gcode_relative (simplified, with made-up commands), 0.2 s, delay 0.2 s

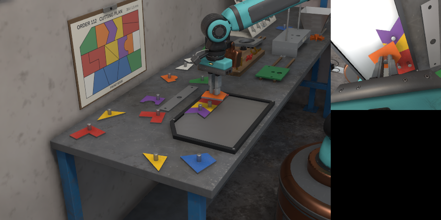R 525 270 864, 0 -1 -100, 93 -37 0, 13. Base. Camera 187 1612 1465, 33 -84 -44, -94 -35 -4

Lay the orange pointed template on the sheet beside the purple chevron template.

G91 G1 X14.9 Y25.4 Z-9.6 A0.0 B0.0 C-1.4 S0.0
